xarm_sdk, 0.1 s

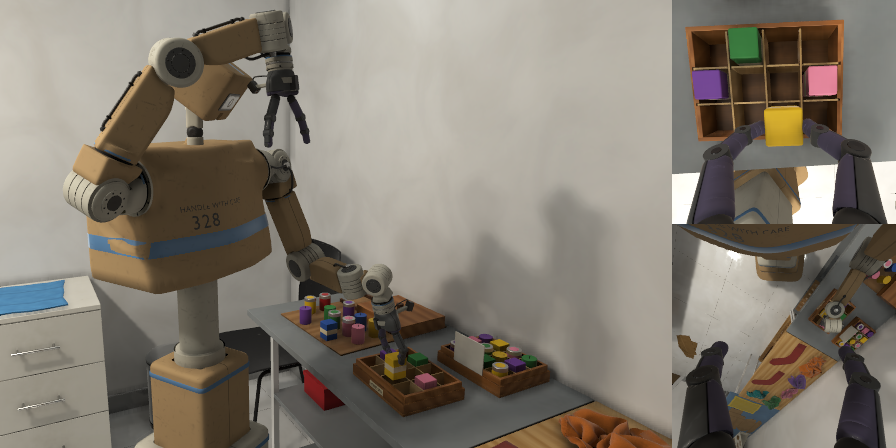R 239 57 709, 14 0 -99, 0 100 0, 126, tips 0 -74 146, 0 74 147. L 396 336 117, 15 23 -96, 84 -54 0, 38, tips 0 27 145, 0 -27 146. Base. Camera 947 -972 781, -48 85 -21, 87 50 1
right.set_servo_cartesian([238.9, 57.2, 708.8, 179.9, 7.9, -180.0])
right.set_gripper_position(850)
right.move_thumb(0.0, -74.4, 146.1)
right.move_index(0.0, 73.6, 146.7)
left.set_servo_cartesian([395.6, 336.2, 117.5, -179.9, -16.0, 57.5])
left.set_gripper_position(253)
left.move_thumb(0.0, 27.2, 145.4)
left.move_index(0.0, -26.9, 146.1)
base.move(0.0, 0.0, 0.0)

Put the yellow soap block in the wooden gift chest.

right.set_servo_cartesian([239.0, 57.1, 708.8, 179.9, 7.9, -180.0])
left.set_servo_cartesian([394.9, 335.5, 88.3, -179.9, -16.0, 57.5])
left.set_gripper_position(154)
left.move_thumb(0.0, 6.5, 138.1)
left.move_index(0.0, 5.0, 133.9)
base.move(0.2, 0.0, 0.0)
